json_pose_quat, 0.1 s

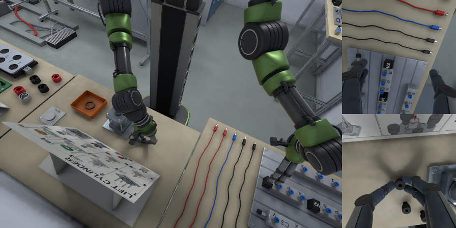R 505 108 24, 0 -6 -100, -10 -99 6, 15, tips 0 -16 146, 12 16 147, -12 16 147. L 442 594 140, 0 0 -100, -100 0 0, 126, tips 0 75 145, 12 -74 147, -12 -74 147. Base. Camera 807 267 726, -56 -12 -82, -35 93 10
{"right": {"position": [0.505, 0.108, 0.024], "rotation": [0.028, 0.998, -0.052, -0.001], "gripper": 0.015, "thumb": [0.000, -0.016, 0.146], "index": [0.012, 0.016, 0.147], "middle": [-0.012, 0.016, 0.147]}, "left": {"position": [0.442, 0.594, 0.140], "rotation": [0.002, 0.707, -0.707, 0.000], "gripper": 0.126, "thumb": [0.000, 0.075, 0.145], "index": [0.012, -0.074, 0.147], "middle": [-0.012, -0.074, 0.147]}, "base": [0.000, 0.000, 0.000]}

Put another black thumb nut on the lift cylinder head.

{"right": {"position": [0.505, 0.106, 0.045], "rotation": [0.029, 0.998, -0.056, -0.002], "gripper": 0.000, "thumb": [0.000, -0.013, 0.145], "index": [0.012, 0.015, 0.146], "middle": [-0.012, 0.014, 0.146]}, "base": [0.000, 0.000, 0.001]}
